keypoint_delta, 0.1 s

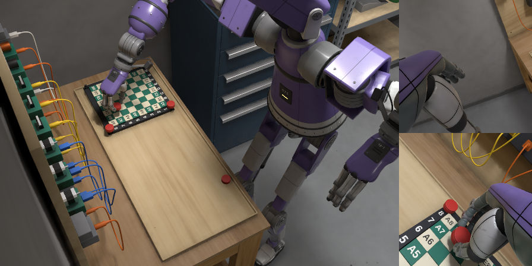R -267 1186 1091, -3 100 -2, -65 -3 -76, 23, tips 15 27 124, 23 65 125, 6 64 125, -10 43 56. L 347 826 538, 0 100 0, 76 0 65, 96, tips 15 12 123, 21 -106 124, 4 -106 125, -13 -107 122. Base. Camera 1260, 2 77 63, 100 -2 0

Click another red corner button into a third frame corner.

R454500546491500487508501512t501513497i499494498m500493497r500500500 L500500500
